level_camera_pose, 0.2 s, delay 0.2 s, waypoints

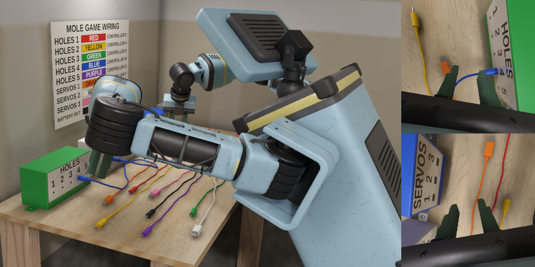R -57 436 1483, -4 95 32, 100 3 4, 34. L -242 435 1022, -23 93 -28, -76 1 65, 34. Base. Camera 506, 2 30 96, 100 -6 0
R486609621496595532600503504034 L440609506477593472424501565034 B500500500

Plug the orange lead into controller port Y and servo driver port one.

R490610629502594535599502489034 L441610505481593468415501552034 B501500500
